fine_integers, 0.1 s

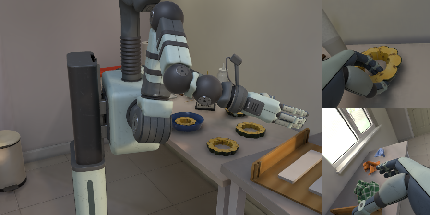R 355 -419 439, 92 31 -25, 29 -95 -13, 81, tips 13 -10 103, 18 89 104, 3 90 105, -11 90 102. L 703 486 15, 51 -16 -84, -46 -88 -11, 18, tips 14 -24 103, 19 -54 105, 5 -56 104, -9 -34 51. Base. Camera -136 -1098 747, 24 90 -37, 97 -25 1
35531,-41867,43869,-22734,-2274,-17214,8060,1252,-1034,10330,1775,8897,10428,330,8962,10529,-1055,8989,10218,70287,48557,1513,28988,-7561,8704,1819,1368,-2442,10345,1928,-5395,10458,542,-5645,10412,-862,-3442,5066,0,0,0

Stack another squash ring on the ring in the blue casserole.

35630,-41783,43877,-22731,-2277,-17221,8060,1251,-1032,10330,1776,8896,10428,329,8961,10529,-1056,8988,10219,70205,48431,2451,28911,-7497,8699,328,1468,-4099,9748,1903,-4740,10304,496,-4868,10137,-864,-3445,4905,-1,19,0
